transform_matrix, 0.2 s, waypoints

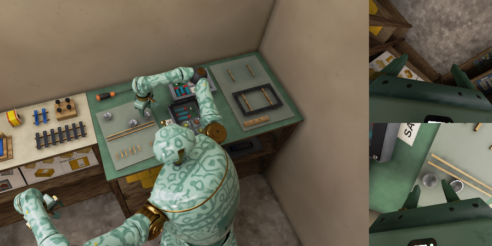R 543 -212 870, -1 0 -100, -17 99 0, 54. L 525 440 880, 0 -1 -100, -1 100 -1, 110. Base. Camera -64 423 2138, 27 -46 -85, -82 -57 5
right matrix: -0.985 -0.170 -0.008 0.543 -0.170 0.985 -0.004 -0.212 0.008 -0.003 -1.000 0.870; gripper: 0.054
left matrix: -1.000 -0.007 -0.005 0.525 -0.007 1.000 -0.010 0.440 0.005 -0.010 -1.000 0.880; gripper: 0.110
base: 0.000 0.000 0.000

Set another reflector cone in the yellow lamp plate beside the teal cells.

right matrix: -0.985 -0.170 -0.008 0.545 -0.170 0.985 -0.004 -0.215 0.008 -0.002 -1.000 0.848
